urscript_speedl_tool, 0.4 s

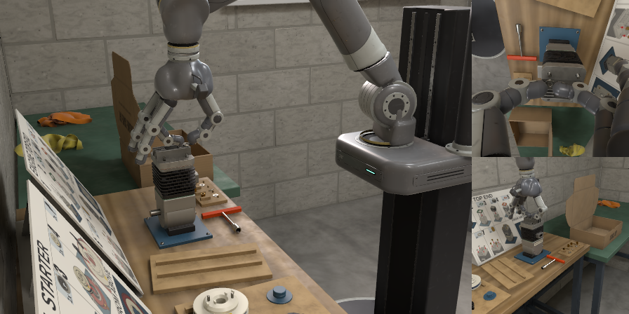R -110 308 987, -4 99 12, -92 0 -39, 6, tips 0 -16 158, 30 100 174, 0 13 160, -30 100 174. Base. Camera 1364, -1 33 95, 100 2 0

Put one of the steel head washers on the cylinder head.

speedl(in_tool([0.000, -0.001, 0.008, 0.00, 0.00, 0.00]), a=5)
rq_move(255)
set_thumb([0.000, 0.000, 0.000])
set_index([0.000, 0.000, 0.000])
set_middle([0.000, 0.000, 0.000])
set_ring([0.000, 0.000, 0.000])
set_base([0.000, 0.000, 0.000])
